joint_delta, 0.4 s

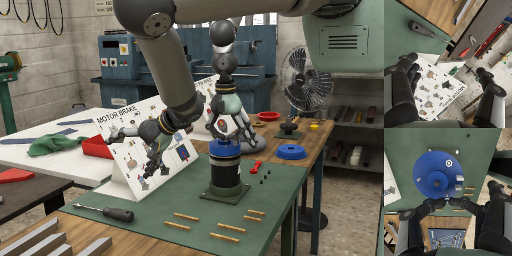R joints 95 3 -113 111 -66 -3 8, 371 31 194, 0 1 -100, -99 -13 0, 4, tips 0 -13 129, 23 82 143, 0 8 131, -23 87 141. L joints 89 57 -136 123 6 -61 -43, 555 263 202, 78 4 -62, 53 48 70, 117, tips 0 69 145, 23 -66 147, 0 -66 147, -23 -66 147. Torso joints 906. Base. Camera -50 987 543, 47 -84 -28, -88 -48 -5

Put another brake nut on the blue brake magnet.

R497499498495504497492496t500504498i500501499m500494497r500504497 L500500500500501501500500t500501500m500499500r500500500 B500500500
